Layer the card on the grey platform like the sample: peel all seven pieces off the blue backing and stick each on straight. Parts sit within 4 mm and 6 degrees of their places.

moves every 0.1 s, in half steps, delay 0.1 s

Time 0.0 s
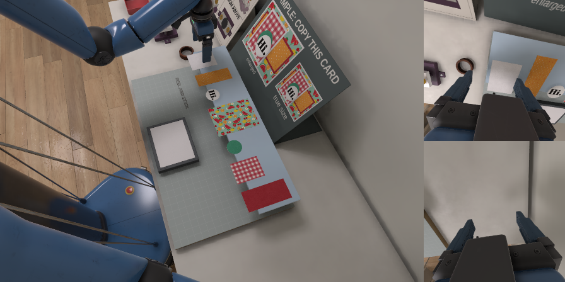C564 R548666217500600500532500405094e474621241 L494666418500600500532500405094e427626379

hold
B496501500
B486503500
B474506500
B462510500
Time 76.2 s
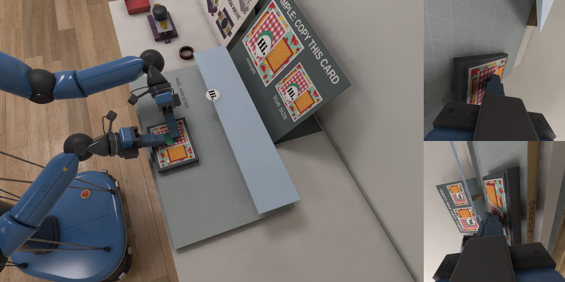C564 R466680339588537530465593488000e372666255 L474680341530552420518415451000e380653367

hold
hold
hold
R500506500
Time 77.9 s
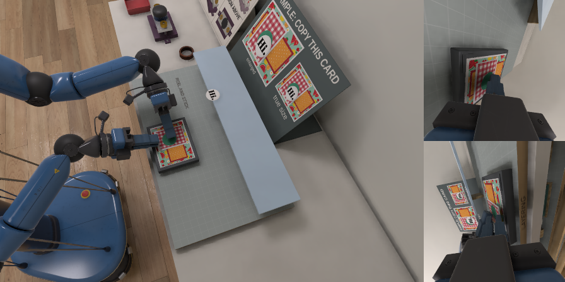C564 R461679338588538530464593488008e369666252 L471679340530553421519415450000e376655365

L496514498
L500510500
L500510500
hold
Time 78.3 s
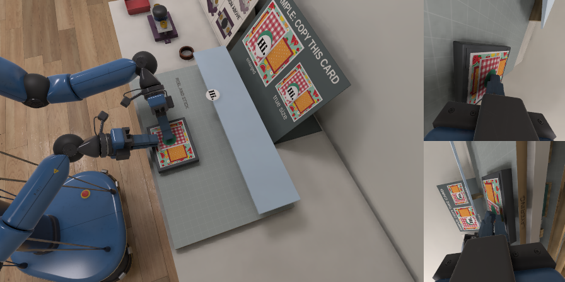C564 R461679338588538530464593488008e369666252 L469681340530553421518415451000e375656365

hold
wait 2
R503502500
R504502502
hold
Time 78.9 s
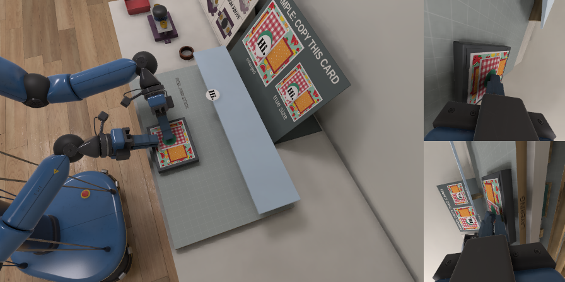C564 R461679338588538530464593488008e369666252 L469681340530552420518415451000e375656365

hold
R503496500500498500500 L500506500
R503492500500494500492 L500498500
R507494499498486501500 L501486502500496500500
R510494496497476503500 L505476506500490497500
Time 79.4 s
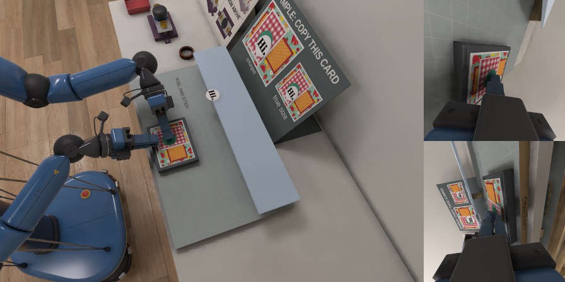C564 R461678338587538531464593487008e369666251 L469681340530553421519415451000e375656365

R510492494497468503500 L509470513499482493500
R509494492496466501500 L514472519496474493522
R510496494497466500500 L515480524495468491500
R513496494496464501500 L518486527495466488500
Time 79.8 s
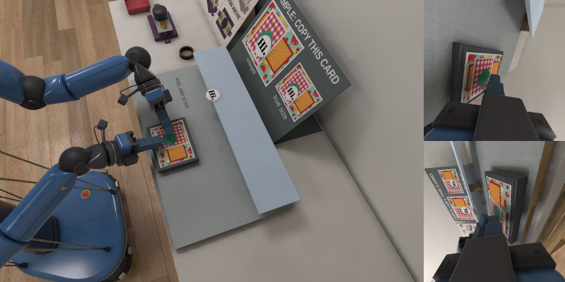C564 R464677337578541548467591477000e367666248 L472675342542550425522414454000e371658364

R513496494496464501500 L520492525495466488500
R512496495497464503500 L518496524494466490500
R512496495497464503500 L518496524494466490500
R512494495496464501500 L518496524496466490500
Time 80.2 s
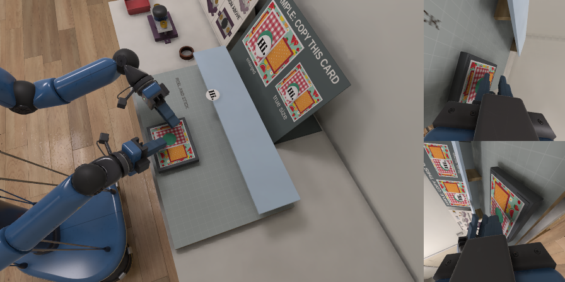C564 R467677335562543566473590466000e367666250 L476673348564543437525410464022e363661362

R509496495496464501500 L518496524496466490500
R510496496497464503500 L517496525495466488500
R512496495497464503500 L517498525495464488500
R513496494496464501500 L518498524496464490500
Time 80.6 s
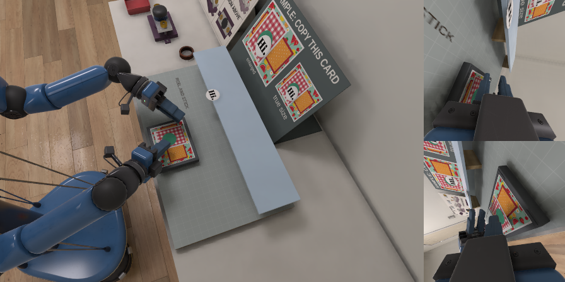C564 R469676334541545579482589458000e374666254 L480672353582536454526407474022e356663359

R513496494494464502500 L518496524496466490500
R512496495494464502500 L518496524494466490500
R512496495496466501500 L517498525494466490500
R512496492497466503500 L517498525496466490500
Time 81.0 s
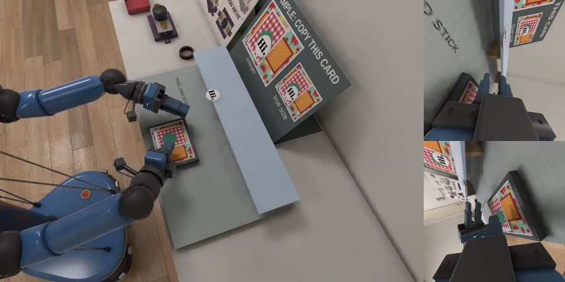C564 R472675333517549586494587452000e388664258 L484671359593528477525404485022e351664357

R512496492495464504500 L517496525496466490500
R512496495494466502500 L518496524496466490500
R512496495496470501500 L516496521495470491500
R509496495497474503500 L513496518495474491500
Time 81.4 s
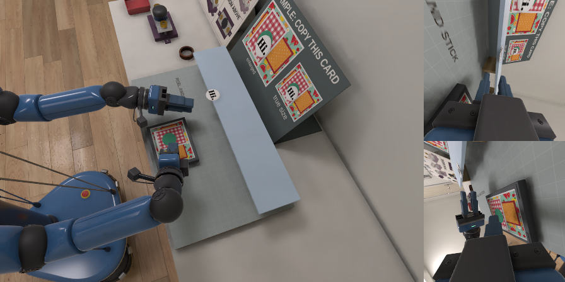C564 R474674331494551586506586449000e402659261 L488671364598520501520402493022e351664356

R507496496497478503500 L512498516496476493500
R505498496497484500500 L510496518496476493500
R503498497497488500500 L511496519496476493500
R502498499498492501500 L510496518498478494500
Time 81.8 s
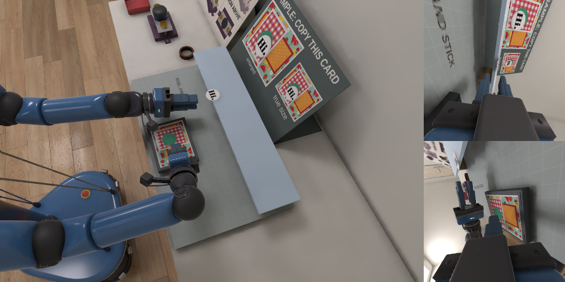C564 R476673330479553582513585449000e412654262 L491670368597514519515401500022e354664354

L509496513498482494500
L505498509499488496500
L501496504500494497500
hold
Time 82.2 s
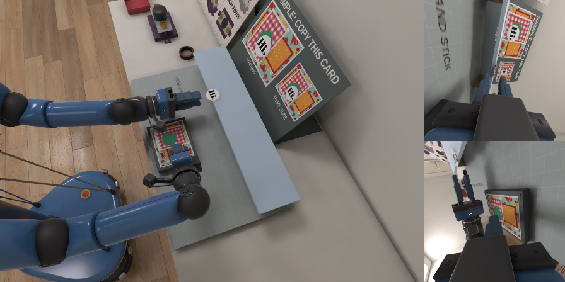C564 R477673330475553581515585449000e414653263 L493670371594511531510401503022e357663354

hold
R500500500 L500500500
hold
L503500500
L508500503
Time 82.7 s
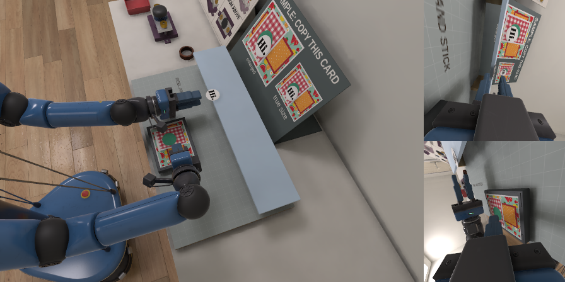C564 R476673330475553581515585449000e414653263 L493670371594510532510401503022e358663354

L517500507
L525500510
L526502509
L522500507
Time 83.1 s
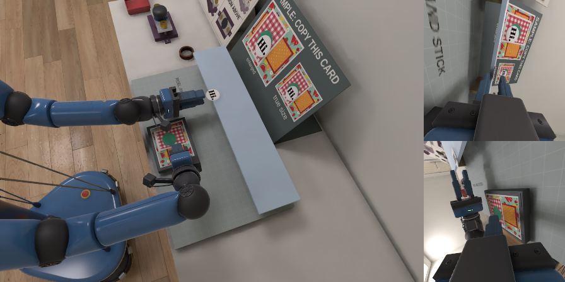C564 R476673330476553581515585449000e414653263 L497670372594510532510401503022e361662354

L512500505
L504500502
hold
L500498500500500500478
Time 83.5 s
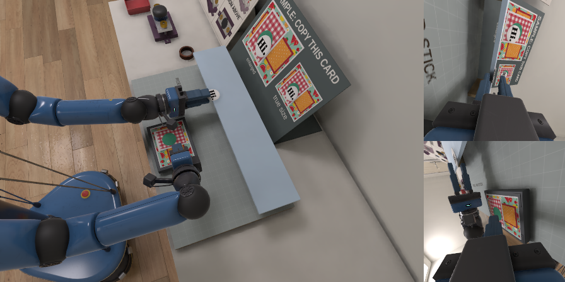C564 R477673330475553581515585449000e414653263 L500670373594510532510401503022e365661354

hold
hold
hold
hold
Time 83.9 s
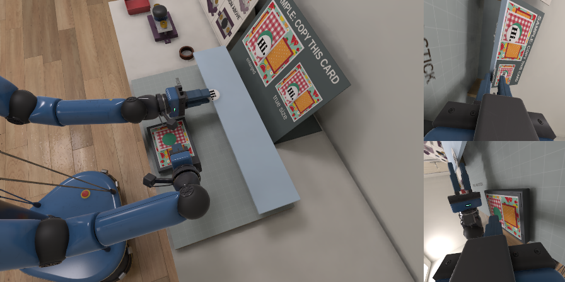C564 R477673330475553581515585449000e414653263 L500670373594510532510401503012e365661354

hold
hold
hold
hold
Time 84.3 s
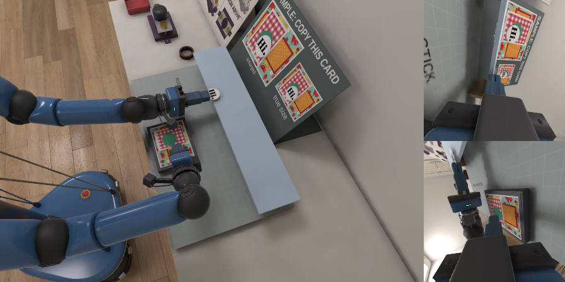C564 R476673330475553581515585449000e414653263 L500670373594510532510401503001e365661354

L498496501497498505500
L497488500495498512500
L492476491495500515500
L484470479494502518500
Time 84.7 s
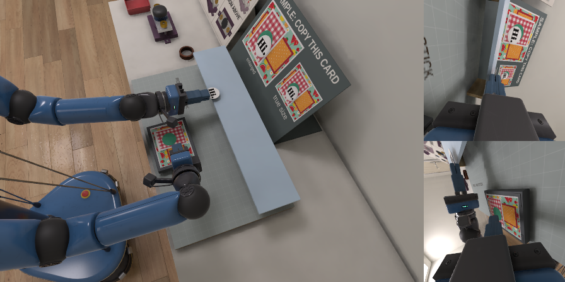C564 R477673330475553581515585449000e414653263 L500668373593517533516401506001e365661354

L465476459495502515500
L446486441498500510500
L434494430497500508500
L430502426497500508500
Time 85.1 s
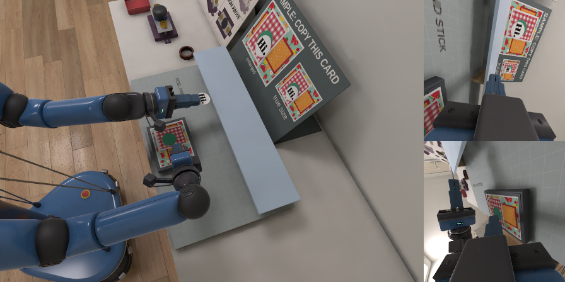C564 R477673330475553581515585449000e414653263 L490664363591527531526404508001e360662352

L430516429498500507500
L433528429498500507500
L434538430497500508500
L438540435497498508500
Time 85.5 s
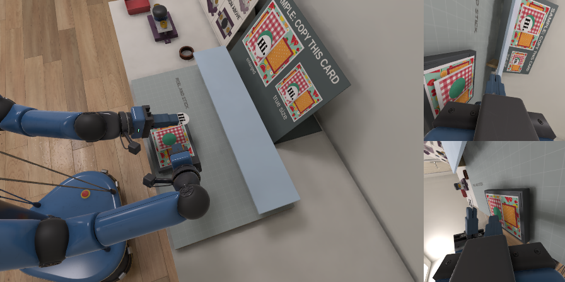C564 R476673330475553581515585449000e414653263 L475668347589534530532406510001e348665351

L454530450
L470520468500500503500
L484512485
L496504495498500501500
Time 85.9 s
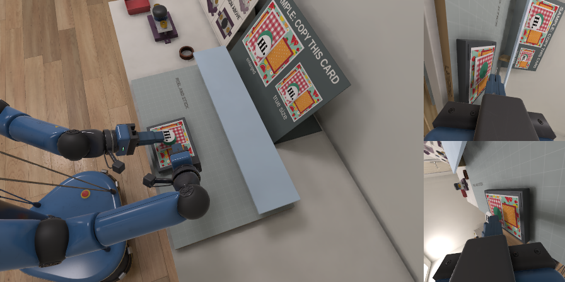C564 R476673330475553581515585449000e414653263 L465674338588537530535407511001e342665351

hold
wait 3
R499498498
hold
hold
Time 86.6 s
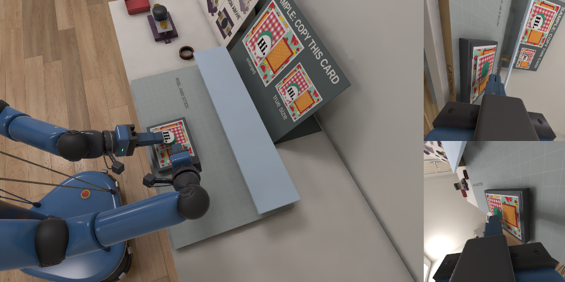C564 R476673330476553581515585449000e414653263 L465674337588538530536407512001e341665351

R495502510 L499504498
R491506521 L499512498500502500500
R487512537 L499518498
R485516547 L499520498
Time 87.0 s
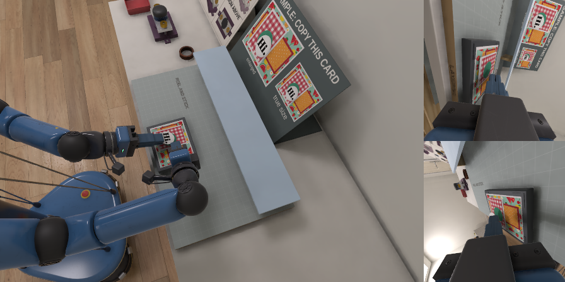C564 R475674333475553581515585449000e413653264 L465676337588538529536407512001e341665351

R487520540 L499516498
R491520526500500497500 L500510500
R495520512
R498518501500500500500
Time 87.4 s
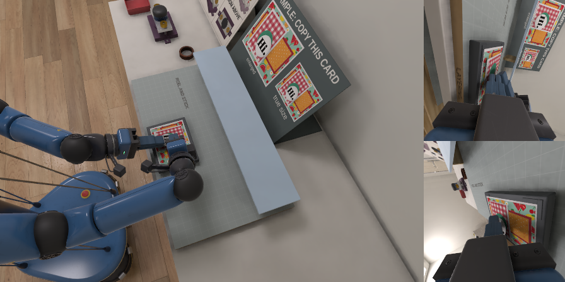C564 R473679341476553581516585449000e412654267 L465679337588538529536407512001e341665351

R499516498
R502516499
hold
R502514499
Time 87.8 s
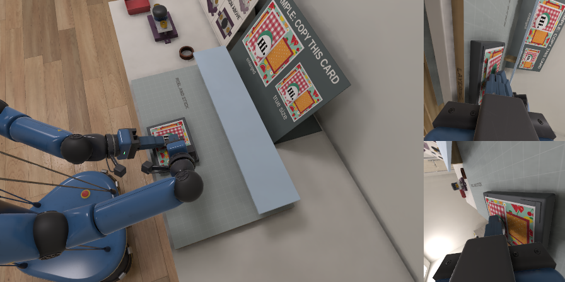C564 R473680341475552582515585450000e412654267 L465680337588538529536408512001e341665351

hold
hold
L503500500500500500500
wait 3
L503502500
hold
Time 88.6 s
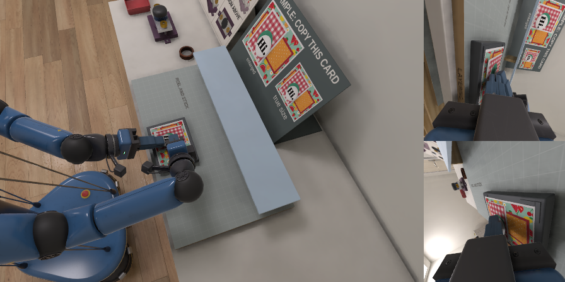C564 R473680341475552582515585450000e412654267 L465680337588538529536408512001e341665351

hold
hold
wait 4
L503502500500500500510
L503502500500500500508
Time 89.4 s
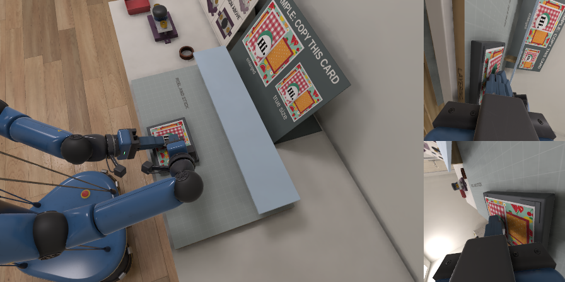C564 R473680341475552582515585450000e412654267 L465680337588538529536407512001e341665351

hold
hold
hold
hold
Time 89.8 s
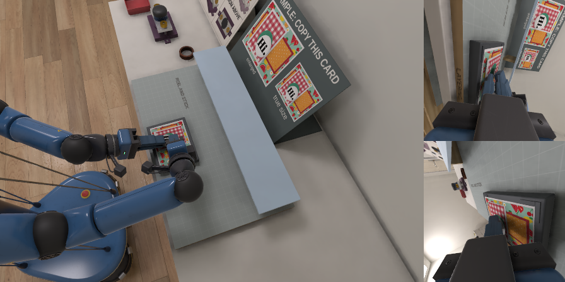C564 R473680341475552582515585450000e412654267 L465679337588537530535407512008e341665351

L500506500
L496502498
L492498497498502501500
L482498494
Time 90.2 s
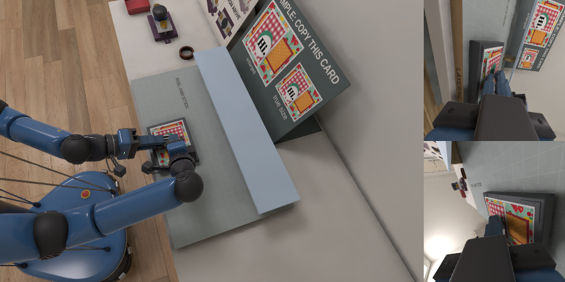C564 R473680341475552582515585450000e412654267 L465679337588537529535407512008e341665351

L475498493500500500500
R500506500 L479498491
R500500500 L485500495
R496494498
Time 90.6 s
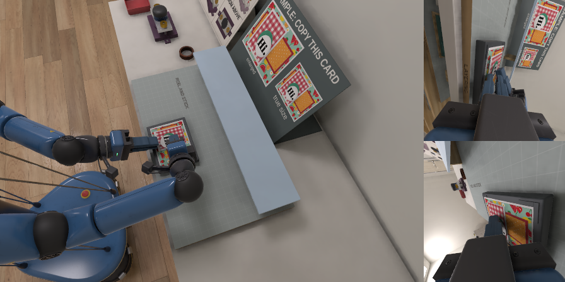C564 R473680341475553581515585450000e412654267 L460679335588537529535407512009e337666353

R492488497
R483490493
R474498491
R477506491
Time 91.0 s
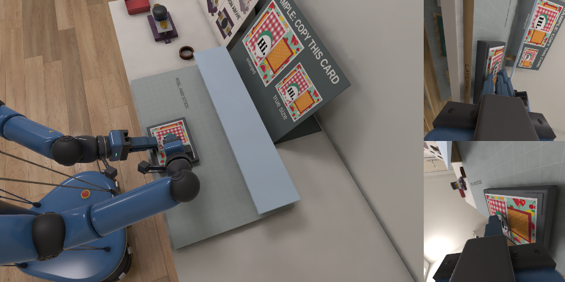C564 R470679340476553581515585449000e410655266 L460679336588537529535407512009e337666353

R488514495 L499500498
R496514498
R499512498
hold
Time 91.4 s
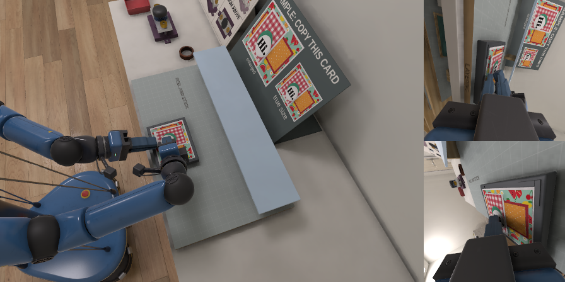C564 R468680339476553581516585450000e407656265 L460679335588537529535407512009e337666353

hold
R500504500 L501496502
R499498498 L501488502
R502484493 L500476506
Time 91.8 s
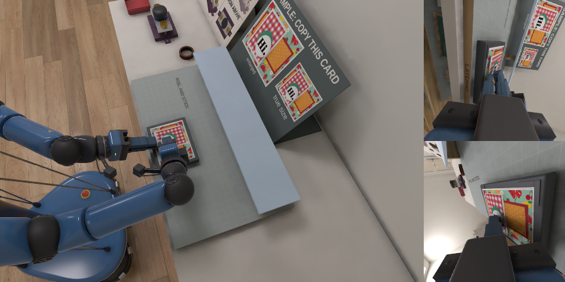C564 R468680339476553581515585450000e407656265 L460678336588537529535407512009e337666353

R504468483 L495464515
R511450467500502500500 L488452532500502500500
R516442449500506500540 L481444548500504500540
R523450435500514500540 L476452564500508500540
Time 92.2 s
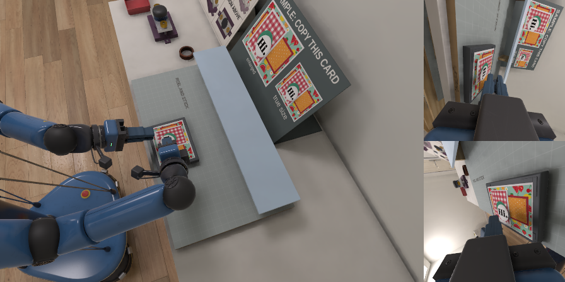C564 R470672333477553582514585449000e408656264 L458669341588538528536407511009e335666354

R526462427500522500540 L475460575500512500540
R527470424500528500540 L473470582500518500540
R527474421500532500540 L472474583500520500540
R527476421500534500540 L470474582502520499540
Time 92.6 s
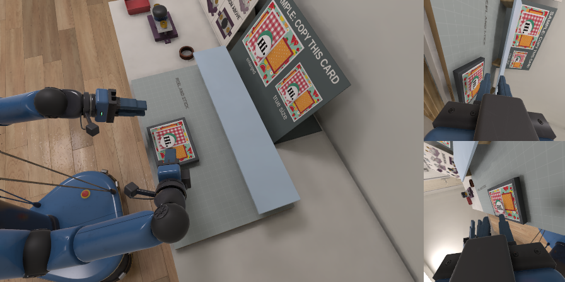C564 R475663317492553584505585447029e406658258 L453661358591538517537408508027e325665355

R526478427502532499540 L474476573502518499540
R520484443500524500540 L479482555502514499540
R514490464500516500529 L488488535500510500540
R507496483500508500500 L496496517500506500540
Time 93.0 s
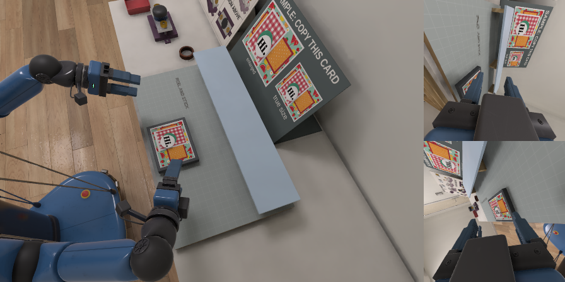C564 R480659302510553584494585447087e401660252 L447657372593537506537407502053e321665351

L500498506500502500534
hold
hold
hold
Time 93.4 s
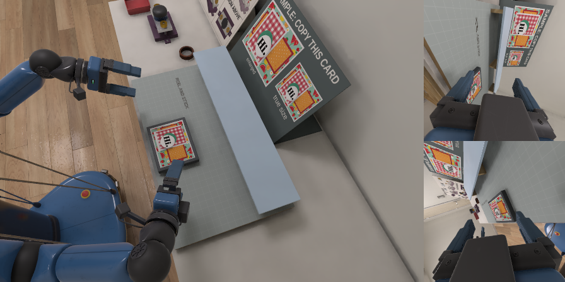C564 R480659301512553584493585448094e400660252 L447656373593537504537407502089e322665350

hold
hold
hold
hold
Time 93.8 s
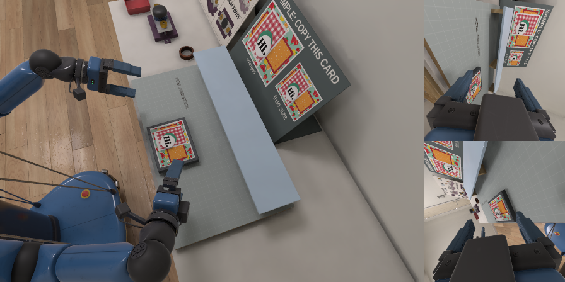C564 R480659301512553584493585447094e400660252 L447656373593537505537407502094e322665350

L500500500
hold
hold
hold
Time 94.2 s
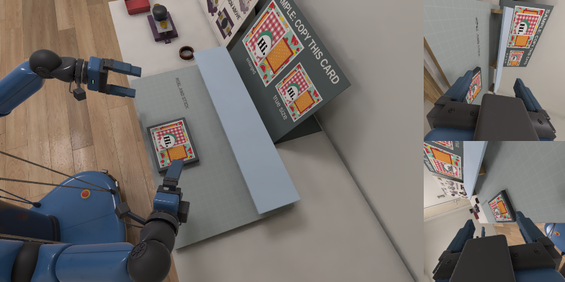C564 R480659301512553584493585448094e400660252 L447656373593537505537407502094e322665350

done
